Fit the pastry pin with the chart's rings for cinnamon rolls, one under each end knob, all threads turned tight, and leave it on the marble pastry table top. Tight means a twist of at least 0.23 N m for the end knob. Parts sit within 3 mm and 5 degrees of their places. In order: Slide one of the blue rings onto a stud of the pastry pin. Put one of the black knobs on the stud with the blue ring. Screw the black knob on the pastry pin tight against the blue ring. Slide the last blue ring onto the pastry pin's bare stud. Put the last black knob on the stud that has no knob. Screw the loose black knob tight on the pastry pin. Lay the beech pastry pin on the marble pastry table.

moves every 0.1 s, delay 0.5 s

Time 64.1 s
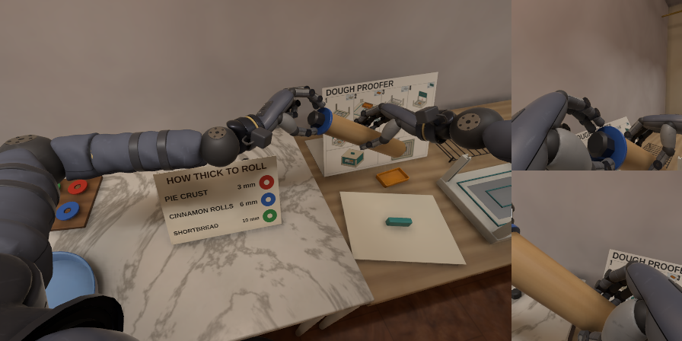C549 R566603368449585516490475596042t515517624i521574625m505574625r488575622l473572609e622544267 L532583360586548519487556418042t515482624i524425625m507425625r490460566l479461559e407577322

L500498500485491496500t500496500i500505500m500505500
L500499500498499500500t500496500
L499499500511507503500t500497499i499501500m499502499
L499499499523513505500t501487496i499504498m499506497r500500498l500500498
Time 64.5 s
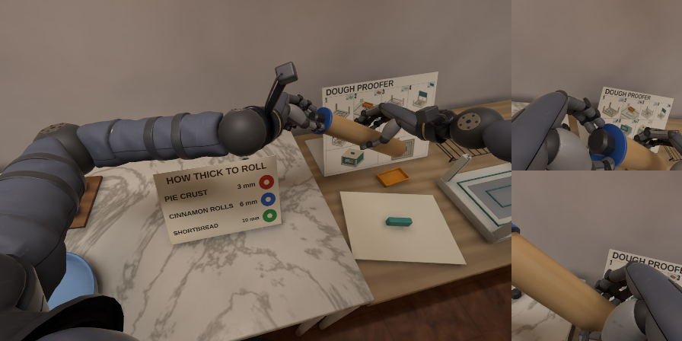C549 R566603368449585516490475596041t515517624i521574625m504574625r488574621l473572609e621544267 L532583360585549519528489405036t515479624i524428625m507428625r490460566l479461559e418576328

L499499499535520508500t501479493i498509497m499511495r500500497e474498491
L499499499545526510500t501481494r500500497l501500497
L499499499549529511500t500481494m500511496r500500497
L499500499550528511500t500481494r500500497l501499498e472502484
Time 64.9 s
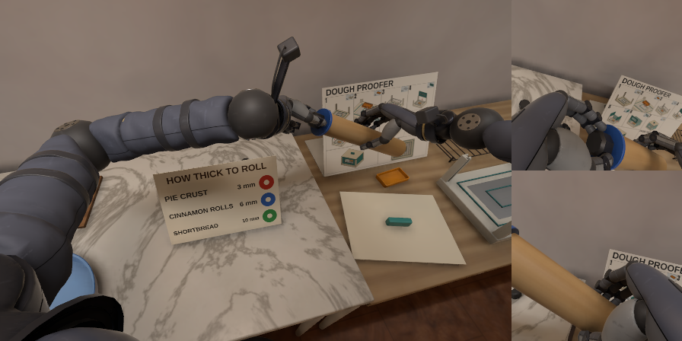C549 R566603368449585516489475596041t515517624i521574625m504574625r488575621l473573609e621544267 L532583360585549520537472411028t515475624i524433625m507431626r490460566l479461559e424576331

L499500499549527511500t500480494i499510498m500513496r500500497l500500498
L499500498546527511500t500481494i499509498m500512496r500500497l500500498
L499501498539523509500t499482495l500500498
L500502499532519508500t499484496i500506498m500509497r500499497l500499498
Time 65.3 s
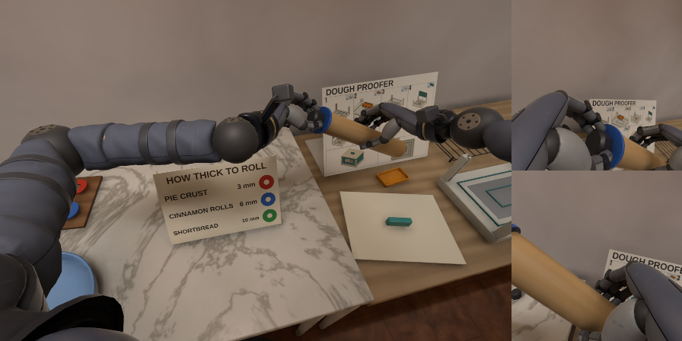C549 R566603368449584516490475596041t516517624i521574625m504574625r488574621l473572609e621544267 L532583360585549519506527404023t516472623i523434624m505432625r490460563l479461557e415575327

L499502501529516507500t499486496i500505498m501508497l500499498e516550480
L498501501530517507500t499489497i500503499m501507498
L499500500537521508500t498490498r499499499l500499499
L500500500543525510500
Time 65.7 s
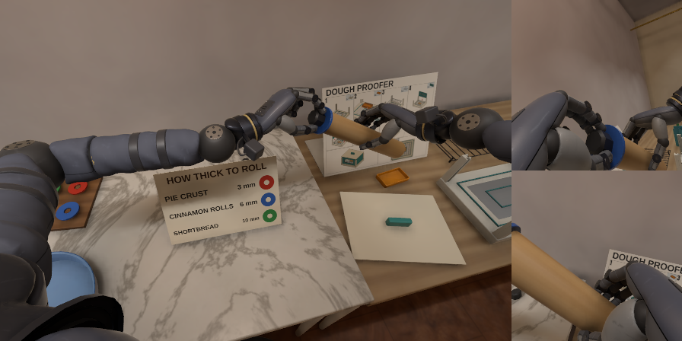C549 R566603368449584516490475596041t516517624i521574625m504574625r488574621l473572609e621544267 L532583359585549519466579448023t516472623i523435625m506433625r490460559l479461554e406578321

L500500500547528511500r500499499l500499499
L500499500549529511500i499503500m499506498r500498499
L500498500549529511500t499491498i499502500
L500498499549529512500t499492498m500506498
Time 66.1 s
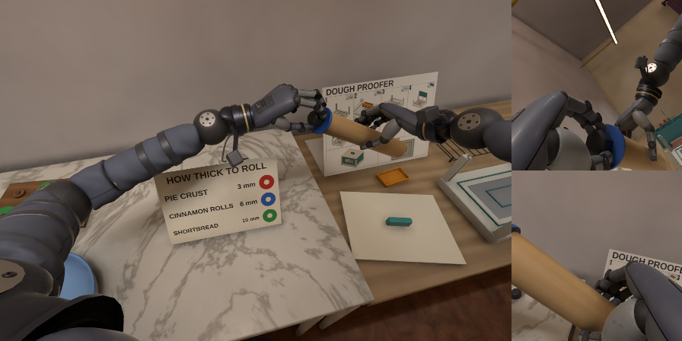C549 R567603368449584516490475596041t516517624i521574625m504574625r488574621l473572609e622544267 L532584360585550519450586498024t516473624i524435624m507432625r490459557l479459552e411596313

L500498499550529513500t499493498m500505498
L501498499550529513500t498494498i500501499
L501498500550529513500
L500498500550529512500t499492498i500502499
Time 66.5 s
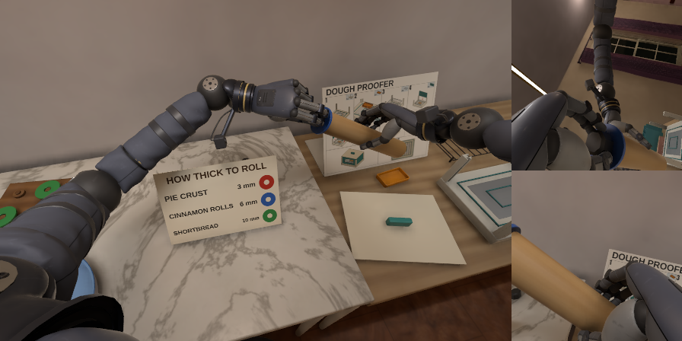C549 R567603368449585516490475596041t516517624i521574625m504574625r488574621l473572609e621544267 L532584360585548520453554570025t515473624i524435625m506432625r490457556l478458551e423596319

L500498499550529512500t500487497i499504500m500508498
L500498499549528512500t500484496i499506499m500509497
L500498499549528512500t500483496m500510497
Rr500494499 L500499499549528512500t500484496
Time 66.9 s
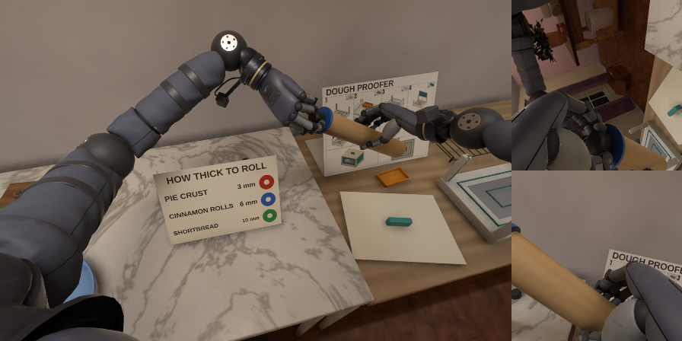C549 R566603368449584516490475596041t515517624i521574625m504574625r488574621l473572609e621544267 L532584360585549520487483598025t515474624i523435625m506432625r490457556l478458551e431582330

L500499499549528512500t499487496m500509497
L500499499549529512500t499489497i500504499m500508498
L500499499549529512500t499491498i500503499m500507498
L500499499547527511500t499494499i500502500m500504499
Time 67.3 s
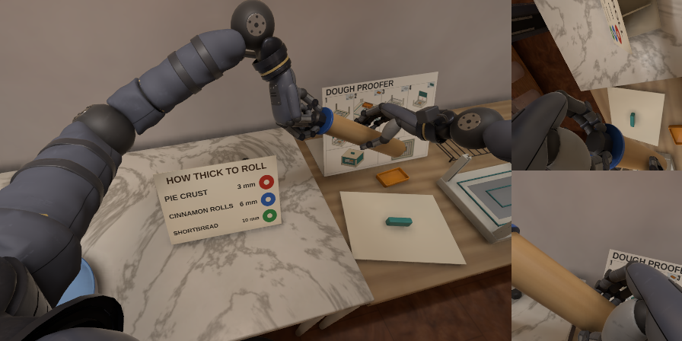C549 R566603368449584516490475596041t515517624i521574625m504574625r488574621l473572609e621544267 L532583360585549520531423557024t515473624i523435625m506432625r490457556l478458551e435570335

L499499498540522509500t500498500i500501500m500501500
L499499498529516506500t500501500i500499500m500499500
L500499499515508503500t500502500i499498500m500498500
L500500500t500503500i499497500m500497500
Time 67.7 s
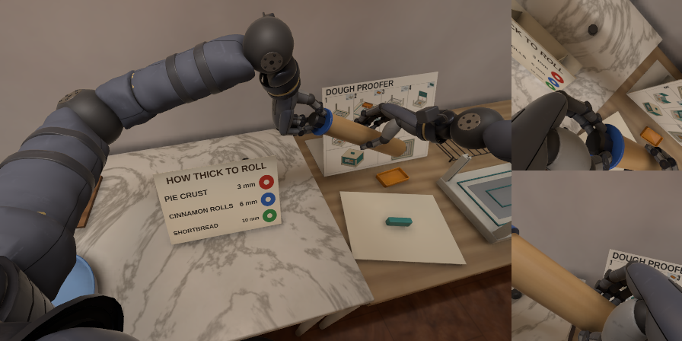C549 R566603368449584516489475596042t515517624i521574625m504574625r488575621l473572609e621544267 L532583360585549519553419476024t515473624i524435625m506432626r490457556l478458551e432564335

L500500500500500500500t500504500i500495500m500496500
Lt500505500i500493500m500495499r500501502l500501501
Lt500504500r500502506l501502505
Lt500503500i500497500r500502504l500501504
